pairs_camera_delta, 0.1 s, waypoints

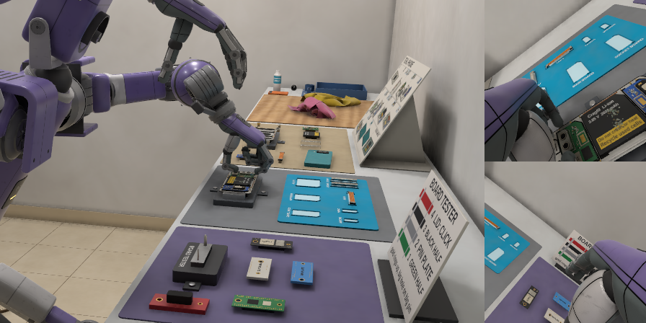R -65 -132 924, -4 97 26, 100 5 -4, 96, tips 15 -12 123, 21 106 124, 4 106 125, -13 107 122. L 9 31 1323, -4 97 26, -99 -7 11, 21, tips 17 -22 106, 17 -72 108, 6 -44 74, -10 -40 66. Base. Camera 396, 4 -97 -26

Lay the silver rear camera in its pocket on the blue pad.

L: position x=+0 y=+0 z=+0 grip=-4 thumb thumb_x=+0 thumb_y=-5 thumb_z=+0 index index_x=+0 index_y=+5 index_z=+0 middle middle_x=+0 middle_y=+0 middle_z=+0 ring ring_x=+0 ring_y=+0 ring_z=-1 | base forward=-1 left=+0 turn_left=+0.0
